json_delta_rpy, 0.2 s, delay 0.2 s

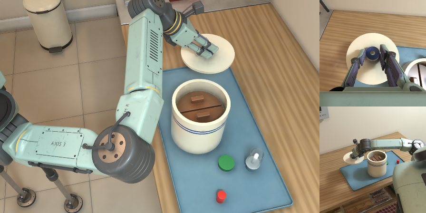R 673 390 200, 60 35 -72, 50 -87 0, 37. Camera 691 -311 853, -13 57 -81, 98 21 -1

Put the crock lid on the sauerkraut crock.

{"arm": {"position": {"x": 1.1, "y": -48.1, "z": 4.0}, "grip": 0.20}}
